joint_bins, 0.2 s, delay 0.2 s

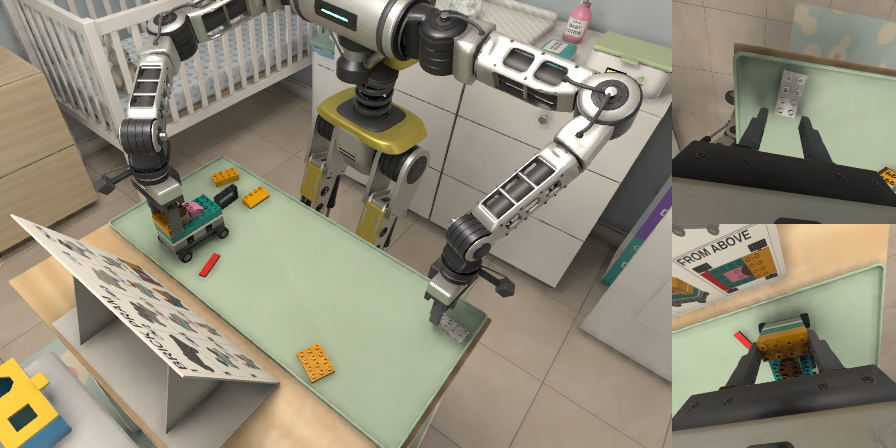R joints 77 10 -93 58 -98 79 -132, 539 -49 99, 0 0 -100, 3 -100 0, 63. L joints 72 96 -112 110 -104 53 110, 257 467 40, 0 0 -100, 100 3 0, 44. Torso joints 456. Base. Camera 789 657 787, -52 -48 -71, -71 71 4

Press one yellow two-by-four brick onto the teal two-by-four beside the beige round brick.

128 128 128 128 128 128 128 175 128 128 128 128 128 128 128 101 128 128 128 128
